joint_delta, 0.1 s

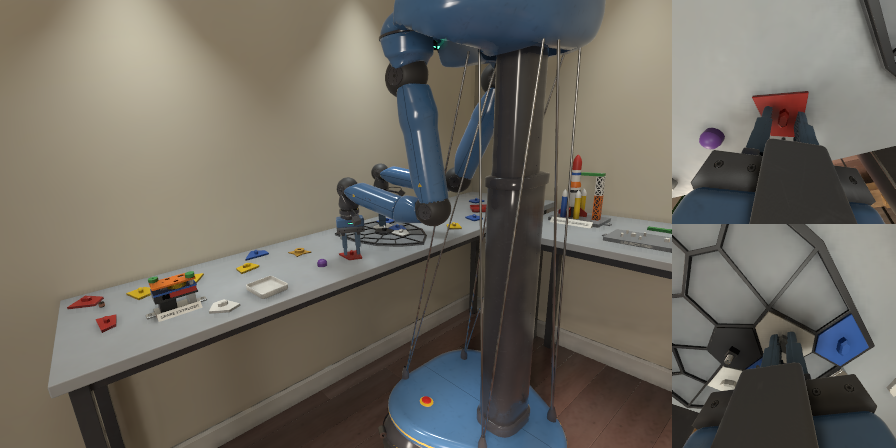R joints -23 15 87 0 -102 -29, 492 -38 26, 0 0 -100, 79 -61 0, 12. L joints 11 -18 121 0 -103 -44, 316 264 21, 0 0 -100, -54 -84 0, 34. Torso joints 699. Base. Camera -644 957 445, 81 -53 -26, -57 -82 -8

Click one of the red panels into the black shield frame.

R502500500500500498522 L499500500500500501466
